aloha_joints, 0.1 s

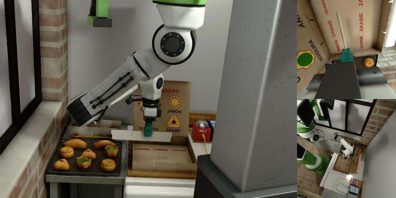R joints -61 48 98 115 -48 -101 53, 664 -66 114, 1 0 -100, -96 28 -1, 2. Torso joints 602. Base. Camera -514 373 696, 89 -32 -33, -32 -95 7
[-1.060, 0.835, 1.712, 2.012, -0.834, -1.760, 0.920, 0.02, 0.602, 0.000, 0.000, 0.000]

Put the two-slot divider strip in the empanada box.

[-0.946, 0.830, 1.753, 2.054, -0.827, -1.764, 0.751, 0.04, 0.602, 0.000, 0.000, 0.000]
